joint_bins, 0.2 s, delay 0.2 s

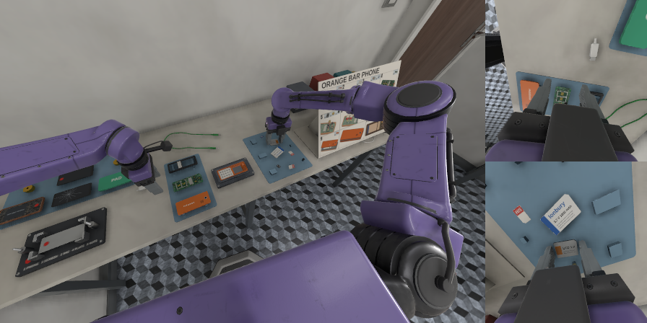R joints 118 44 42 86 -45 -77 -123, 563 -310 866, 0 0 -100, 12 99 0, 50. L joints 125 46 53 114 84 85 -50, 454 181 925, 0 0 -100, 99 12 0, 57. Torso joints 705. Base. Head -17 54. Camera 120 -22 1411, 56 -17 -81, -29 -96 0

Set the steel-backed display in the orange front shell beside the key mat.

127 127 128 126 131 126 127 106 128 128 128 128 128 128 128 155 128 128 128 128 128 128
